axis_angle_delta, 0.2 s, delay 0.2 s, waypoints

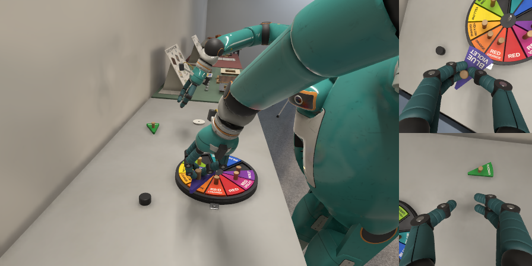R 516 -280 147, 46 9 -88, 19 -98 -1, 32, tips 0 -25 145, 12 24 146, -12 24 146. L 409 174 127, 33 -32 -89, -92 -30 -24, 3, tips 0 12 145, 12 -4 144, -12 -11 147. Base. Camera 377 701 460, 6 -91 -41, -99 -9 5

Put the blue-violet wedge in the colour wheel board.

right position: -0.1 0.0 0.1; rotation: -0.38 -0.46 0.80 0.8; gripper: 3.2; thumb: 0.0 0.0 0.0; index: 0.0 0.1 0.0; middle: 0.0 0.0 0.0
left position: -3.9 -10.5 0.0; rotation: -0.07 0.04 -1.00 21.0; gripper: 0.0; thumb: 0.0 -0.6 -0.2; index: 0.0 0.0 0.0; middle: 0.0 0.8 -0.3
base: 0.0 0.0 0.0
